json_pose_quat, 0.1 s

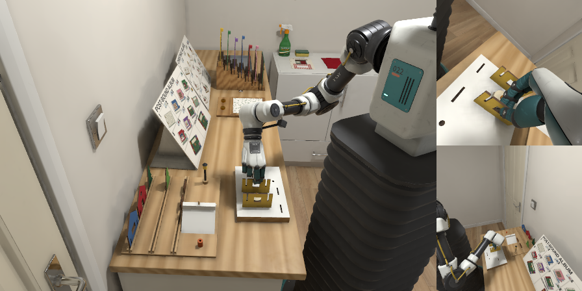R 307 -231 84, 2 2 -100, 34 94 2, 0, tips 15 38 125, 23 54 125, 8 52 125, -10 43 56, -22 42 51. Base. Camera 748 494 810, -31 -76 -57, -92 38 0
{"arm": {"position": [0.307, -0.231, 0.084], "rotation": [0.009, 0.172, 0.985, 0.009], "gripper": 0.000, "thumb": [0.015, 0.038, 0.125], "index": [0.023, 0.054, 0.125], "middle": [0.008, 0.052, 0.125], "ring": [-0.010, 0.043, 0.056], "little": [-0.022, 0.042, 0.051]}, "base": [0.000, 0.000, 0.000]}

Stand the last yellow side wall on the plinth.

{"arm": {"position": [0.308, -0.231, 0.084], "rotation": [0.008, 0.172, 0.985, 0.009], "gripper": 0.001, "index": [0.024, 0.054, 0.125], "ring": [-0.011, 0.043, 0.056]}}
